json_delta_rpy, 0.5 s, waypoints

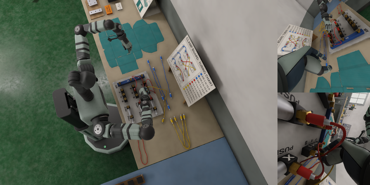R 450 14 875, 68 34 -65, -43 90 2, 0, tips 9 32 103, 14 51 106, 6 38 53, -8 36 47. L 402 331 997, -1 0 -100, -45 89 1, 13, tips 13 -22 104, 13 -58 105, 6 -37 62, -8 -33 56. Base. Camera 254 -524 2408, 8 33 -94, 94 -33 -4

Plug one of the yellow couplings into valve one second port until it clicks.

{"right": {"position": {"x": 5.2, "y": -4.8, "z": -3.4}, "rotation": {"roll": -0.1, "pitch": 0.2, "yaw": 1.1}, "thumb": {"thumb_x": 5.9, "thumb_y": 20.3, "thumb_z": -9.0}, "index": {"index_x": 3.9, "index_y": -25.4, "index_z": -11.6}, "middle": {"middle_x": 0.0, "middle_y": 0.0, "middle_z": -0.1}, "ring": {"ring_x": 0.0, "ring_y": 0.0, "ring_z": -0.1}}, "left": {"position": {"x": 0.8, "y": -0.2, "z": -0.2}, "rotation": {"roll": 0.0, "pitch": 0.1, "yaw": 0.0}, "grip": 0.15, "thumb": {"thumb_x": 0.0, "thumb_y": -0.1, "thumb_z": 0.0}, "index": {"index_x": -0.1, "index_y": 0.3, "index_z": 0.0}, "middle": {"middle_x": -0.1, "middle_y": 0.7, "middle_z": -0.4}, "ring": {"ring_x": 0.0, "ring_y": -0.5, "ring_z": -0.8}}, "base": {"forward": 0.0, "left": -0.1, "turn_left": 0.0}}
